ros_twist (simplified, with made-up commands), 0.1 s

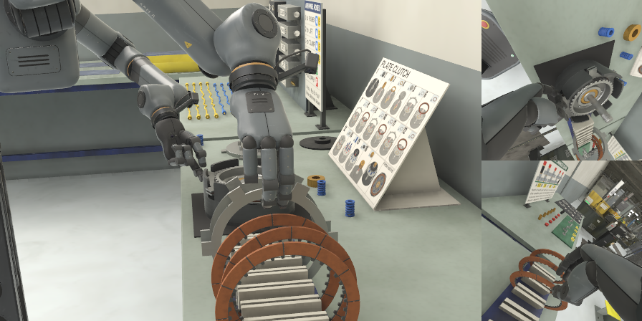R 330 -677 218, -1 1 -100, -22 -98 -1, 20, tips 17 29 124, 25 65 125, 6 65 125, -13 40 66. L 359 -135 122, 19 -98 7, 0 7 100, 0, tips 35 -78 95, 29 -109 121, 6 -40 65, -13 -38 59. Base. Camera 66 -1381 493, 29 91 -29, 95 -31 -4

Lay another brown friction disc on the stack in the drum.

right_twist: {linear: {x: 0.001, y: -0.001, z: -0.012}, angular: {x: 0.00, y: 0.00, z: 0.00}}
right_gripper: {position: 0.020}
right_thumb: {thumb_x: 0.000, thumb_y: 0.000, thumb_z: 0.000}
right_index: {index_x: 0.000, index_y: 0.000, index_z: 0.000}
right_middle: {middle_x: 0.000, middle_y: 0.000, middle_z: 0.000}
right_ring: {ring_x: 0.000, ring_y: 0.000, ring_z: 0.000}
left_twist: {linear: {x: 0.000, y: 0.000, z: 0.000}, angular: {x: 0.00, y: 0.00, z: 0.00}}
left_gripper: {position: 0.000}
left_thumb: {thumb_x: 0.000, thumb_y: 0.000, thumb_z: 0.000}
left_index: {index_x: 0.000, index_y: 0.000, index_z: 0.000}
left_middle: {middle_x: 0.000, middle_y: 0.000, middle_z: 0.000}
left_ring: {ring_x: 0.000, ring_y: 0.000, ring_z: 0.000}
cmd_vel: {linear: {x: 0.000, y: 0.000}, angular: {z: 0.00}}
